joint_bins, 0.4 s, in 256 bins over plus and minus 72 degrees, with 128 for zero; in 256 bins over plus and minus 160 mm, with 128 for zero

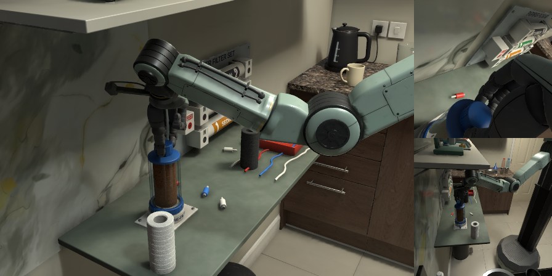R joints 1 49 64 -39 -106 72, 768 -129 208, -1 0 -100, 7 -100 0, 33, tips 24 29 149, 30 84 150, 7 79 149, -14 51 68. Torso joints 759. Camera 511 745 646, 16 -89 -42, -98 -17 0

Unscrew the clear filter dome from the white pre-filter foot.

135 112 159 151 147 70 42 127 128 128 128 128 128 128 128 128 128 128 128 128
